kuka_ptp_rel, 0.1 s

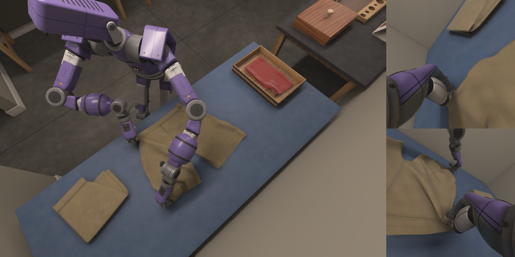R joints 92 19 -101 119 22 -77 81, 384 87 32, 3 2 -100, 87 49 4, 0, tips 11 50 120, 22 55 125, 3 59 126, -12 50 122. L joints 88 51 -77 66 66 -35 -10, 649 363 19, 14 26 -95, -89 45 0, 0, tips 16 -47 121, 20 -58 125, 4 -53 124, -13 -51 122. Torso joints 428. Base. Camera 648 531 1059, -36 -13 -92, -27 96 -3

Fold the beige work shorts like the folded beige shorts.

R: PTP_REL {A1 0.11, A2 -0.10, A3 0.15, A4 -0.11, A5 0.22, A6 -0.01, A7 -0.10}
L: PTP_REL {A1 0.40, A2 0.01, A3 0.13, A4 0.10, A5 0.14, A6 -0.52, A7 -0.11}
